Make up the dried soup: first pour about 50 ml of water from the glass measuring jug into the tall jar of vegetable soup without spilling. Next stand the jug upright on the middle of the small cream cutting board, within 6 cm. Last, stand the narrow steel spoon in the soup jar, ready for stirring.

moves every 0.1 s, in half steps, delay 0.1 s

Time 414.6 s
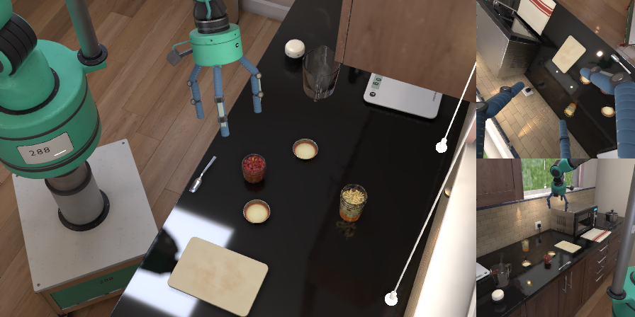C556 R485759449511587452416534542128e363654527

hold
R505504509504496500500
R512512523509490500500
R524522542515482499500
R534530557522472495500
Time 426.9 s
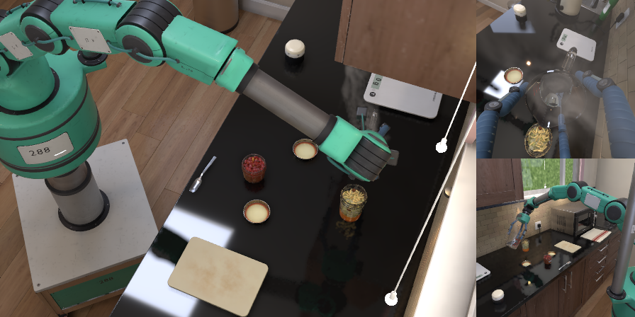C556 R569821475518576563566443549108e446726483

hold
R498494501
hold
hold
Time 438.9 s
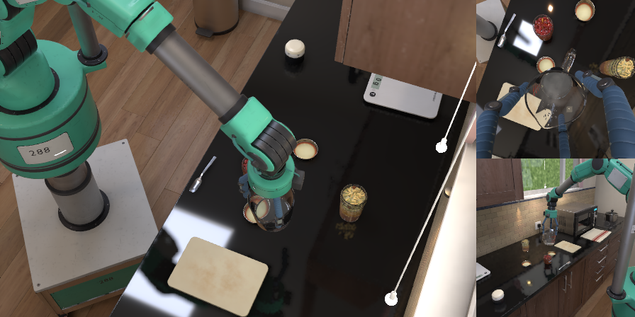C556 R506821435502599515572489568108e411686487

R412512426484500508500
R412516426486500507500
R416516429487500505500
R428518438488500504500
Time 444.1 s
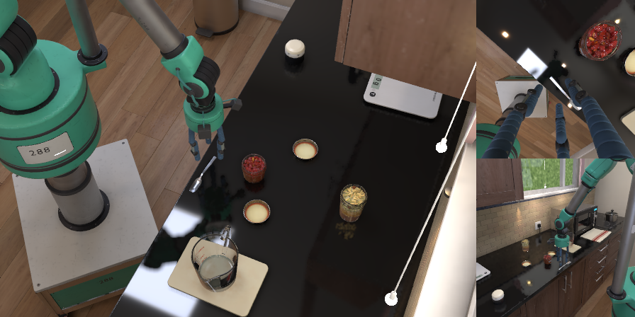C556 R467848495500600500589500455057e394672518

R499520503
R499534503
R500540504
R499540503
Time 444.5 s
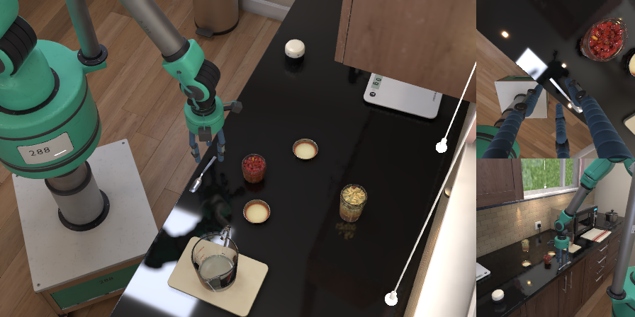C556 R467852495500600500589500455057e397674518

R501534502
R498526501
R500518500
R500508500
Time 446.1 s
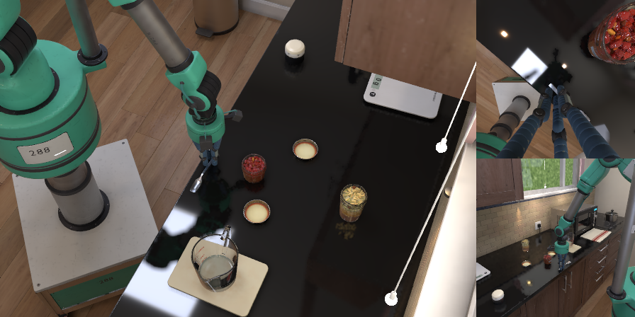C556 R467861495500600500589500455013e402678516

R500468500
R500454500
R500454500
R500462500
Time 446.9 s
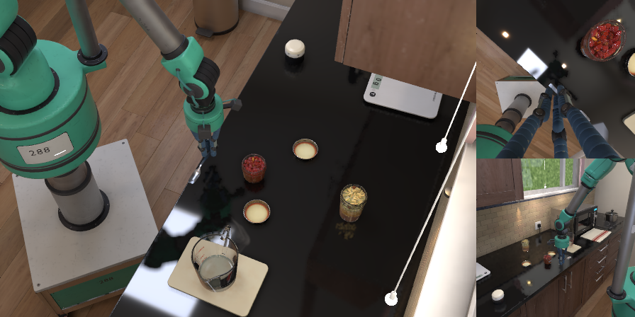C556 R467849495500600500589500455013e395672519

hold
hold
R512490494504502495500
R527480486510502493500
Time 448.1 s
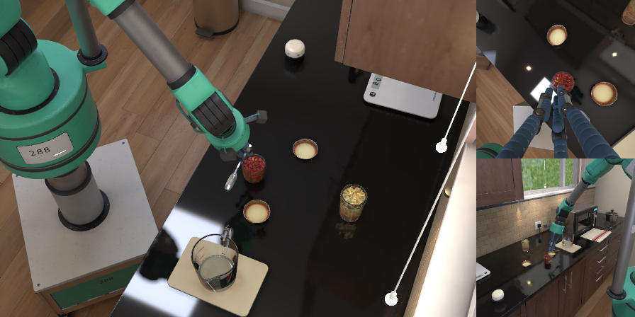C556 R494832482525591532585495447013e396676503

R607448449535506473500
R607448449536506474500
R606448448538506474500
R604450448538506474500
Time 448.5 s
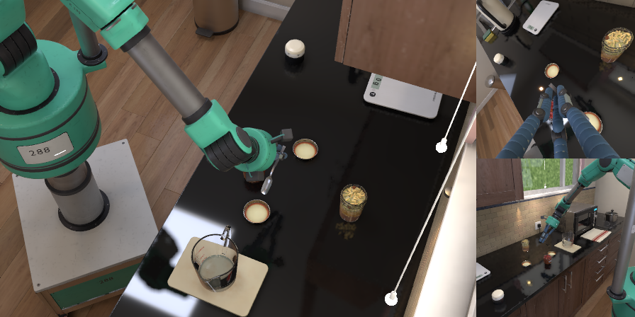C556 R516821472541575551582494443013e404685490

R604450448538506474500
R607448449536506474500
R607452449539506475500
R605454455537506476500
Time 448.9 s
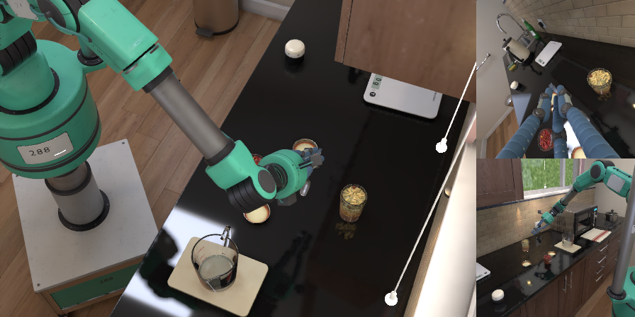C556 R538811461553553567580496440013e415700476

R595472471532504479500
R583488491525504483500
R565504507519504488500
R543510514
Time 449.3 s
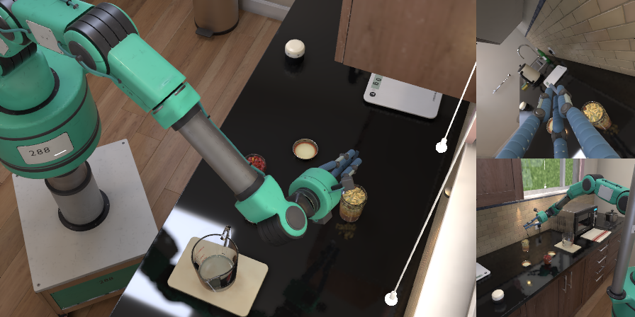C556 R557805455559530575578499438013e426718467

R522508511505502497500
R508502507502502499500
hold
hold
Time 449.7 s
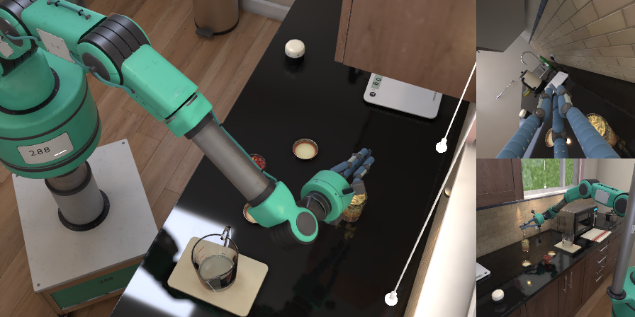C556 R563806456561524575577500437013e430723467

hold
hold
R500510500
R500522500
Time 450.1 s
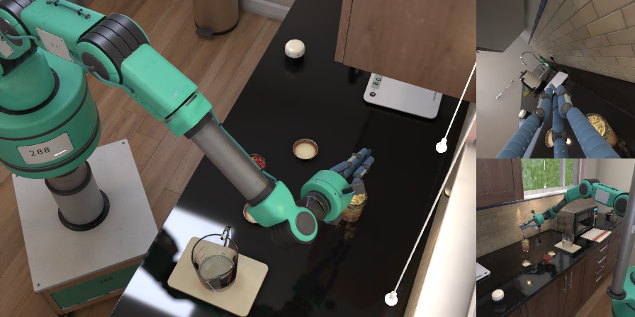C556 R563806456561524575577500437013e430723467

R500538500
R500546500
R498552496
R497552495
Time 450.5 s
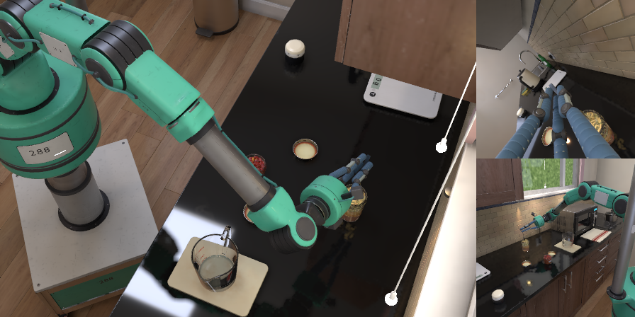C556 R563813456561524575577500437013e431727466

R495552494
R495550494
R494546492
R496540493
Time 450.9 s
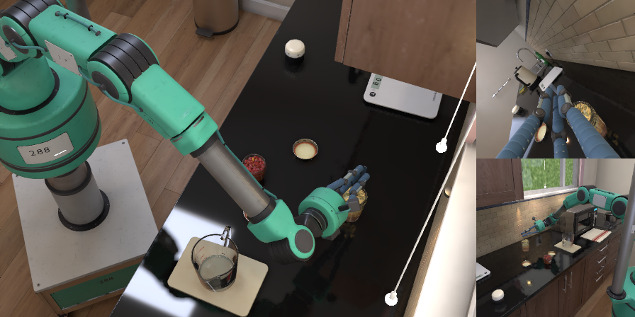C556 R563824455561524575578500437013e433734463

R497532495
R497528495
R498522496
R498514496500500500510
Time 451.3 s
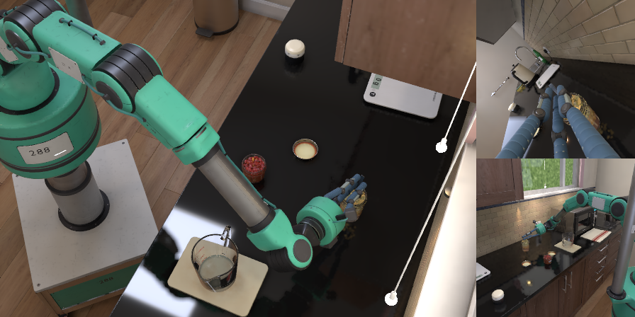C556 R562831454561524575577500437013e434739462

R499506498500500500509
hold
hold
hold
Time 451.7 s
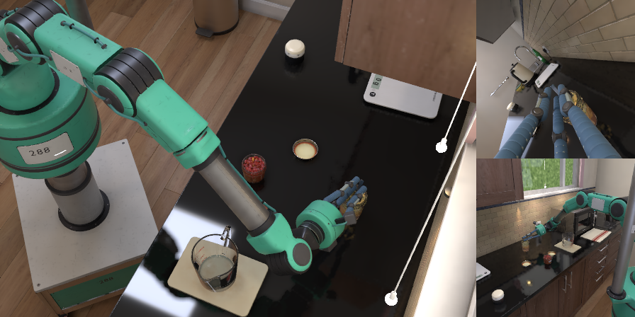C556 R562833453561524575577500437023e434740461

hold
hold
hold
R489490488
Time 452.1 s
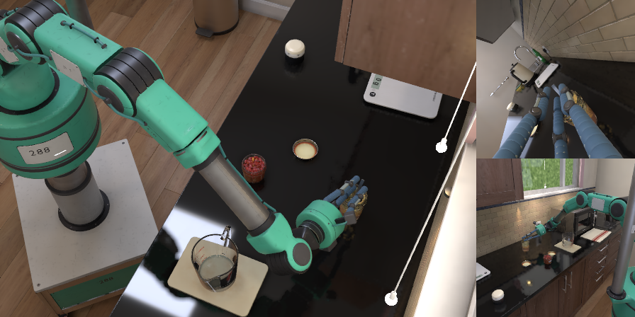C556 R562833453561524575577500437022e434740461

R478476475500500500540
R466454461500500500540
R462438457500500500540
R465424458500500500540
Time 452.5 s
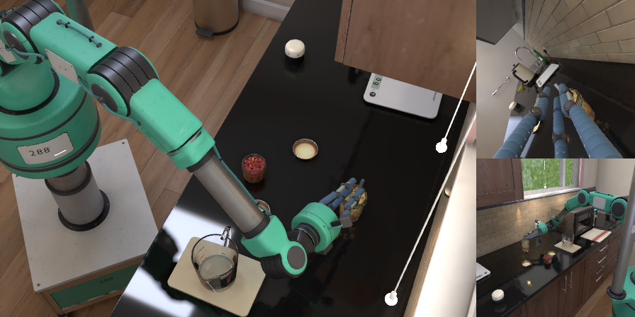C556 R558829449562524575577500436022e431737459

R469420462500500500540
R476426472500498500540
R482436478500498500540
R487452484500498500540
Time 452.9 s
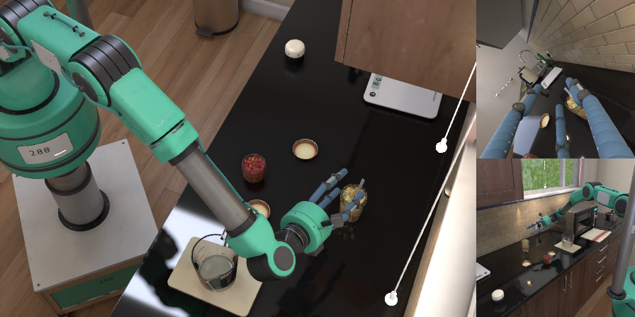C556 R551813441562524575577500436062e425727458

R492466488500498500540
R495482496500500500540
R499494498500500500530
hold
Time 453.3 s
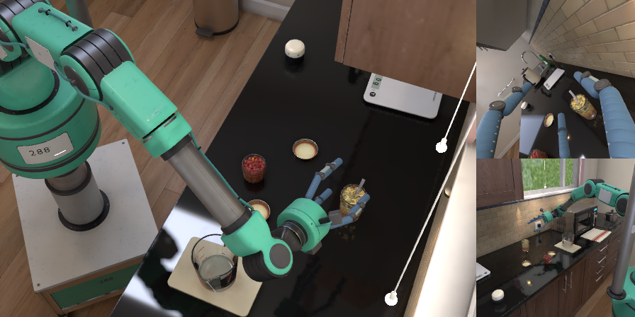C556 R550806438562524575577500436102e423723458

hold
hold
hold
hold
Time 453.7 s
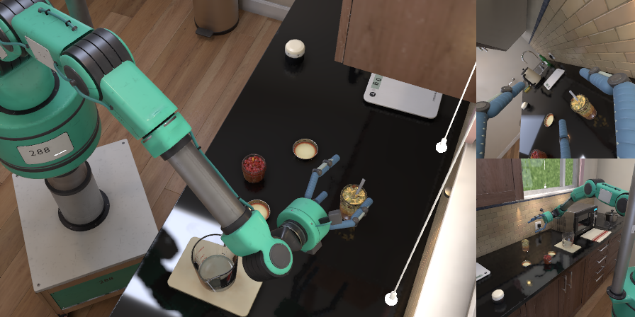C556 R549806438561524575577500437128e423723458

hold
hold
hold
hold
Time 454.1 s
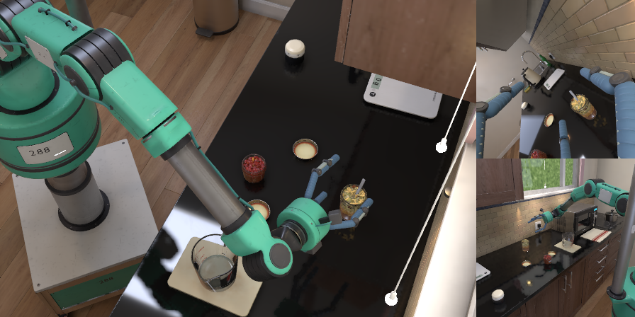C556 R550806438561524575577500437128e423723458

hold
hold
hold
hold
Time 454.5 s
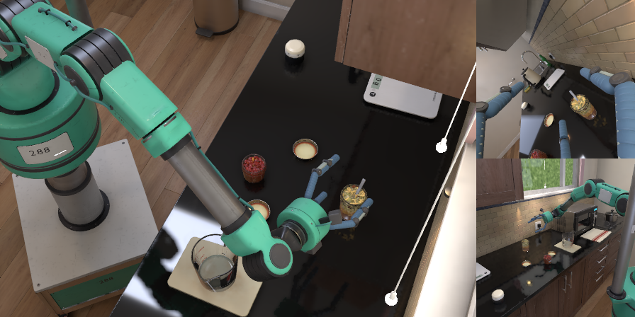C556 R550806438561524575577500437128e423723458

hold
hold
hold
hold
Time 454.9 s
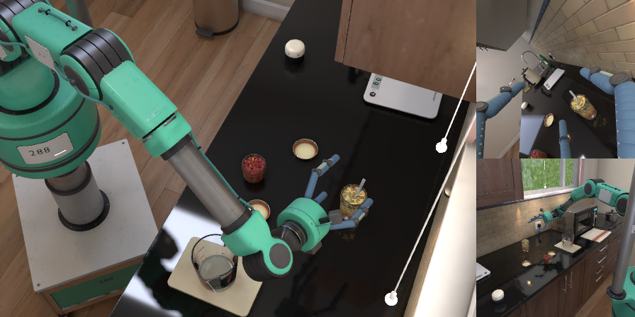C556 R550806438561524575577500437128e423723458

hold
hold
hold
hold
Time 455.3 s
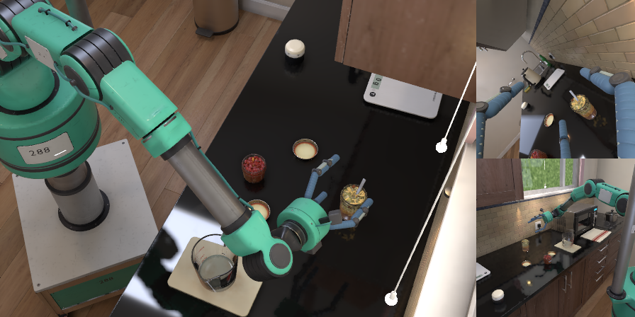C556 R550806438561524575577500437128e423723458

hold
hold
hold
hold
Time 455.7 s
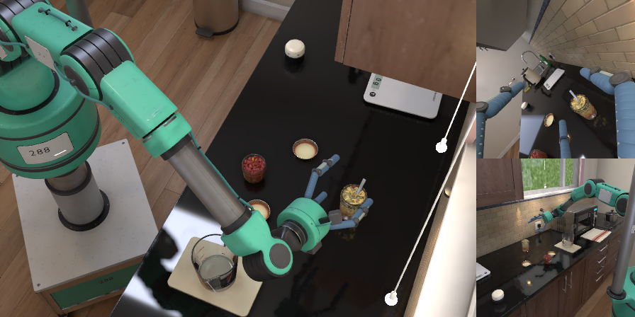C556 R550806438561524575577500437128e423723458

hold
hold
hold
hold
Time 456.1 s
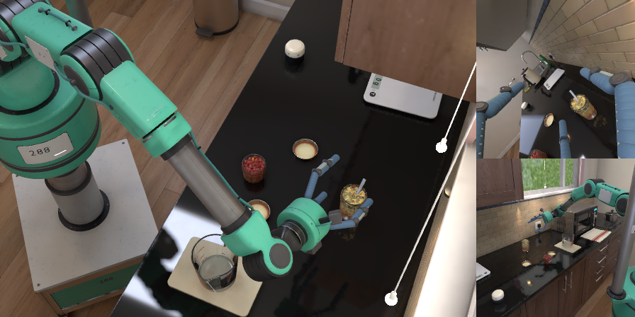C556 R550806438561524575577500437128e423723458

hold
hold
hold
hold
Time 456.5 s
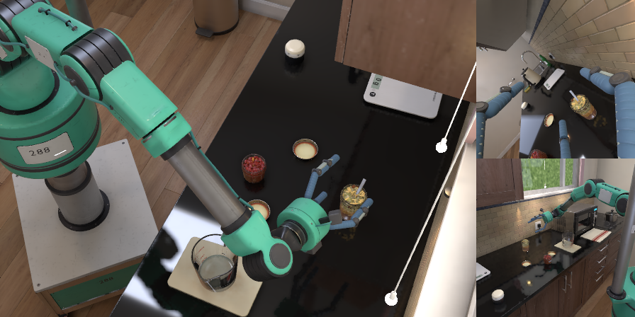C556 R550806438561524575577500437128e423723458

hold
hold
hold
hold
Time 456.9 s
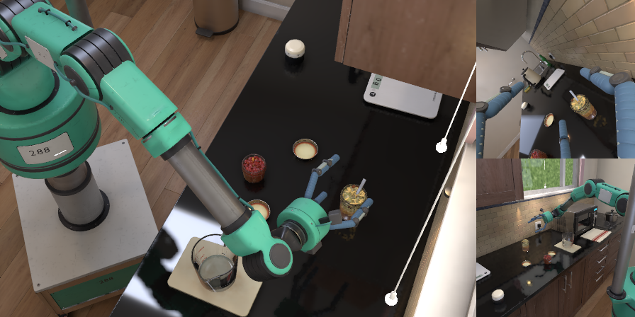C556 R550806438561524575577500437128e423723458

hold
hold
hold
hold
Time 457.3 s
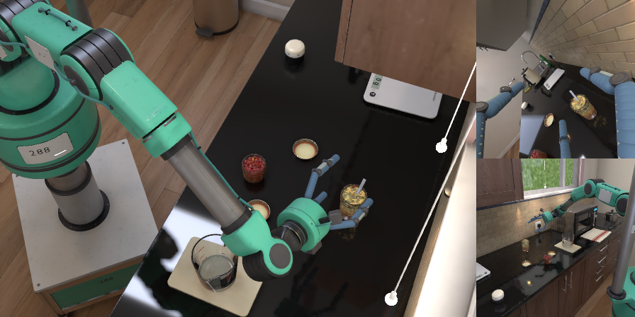C556 R550806438561524575577500437128e423723458

hold
hold
hold
hold
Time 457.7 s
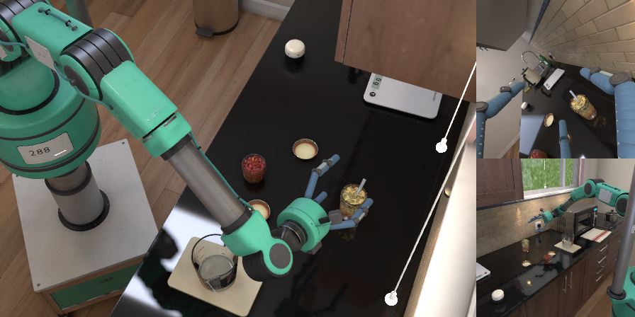C556 R550806438561524575577500437128e423723458

done
